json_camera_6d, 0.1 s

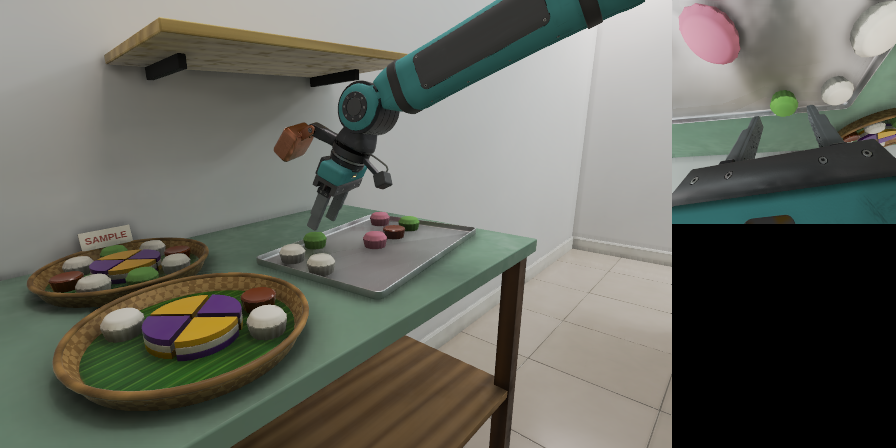R -25 -11 738, -36 82 43, -46 25 -85, 63. Camera 241, -4 -97 -25
{"arm": {"position": [-0.025, -0.011, 0.738], "rotation": [0.810, 0.509, -0.292, -0.462, 0.246, -0.852], "gripper": 0.063}}

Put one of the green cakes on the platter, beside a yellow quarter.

{"arm": {"position": [-0.028, -0.003, 0.743], "rotation": [0.810, 0.508, -0.292, -0.462, 0.247, -0.852], "gripper": 0.063}}
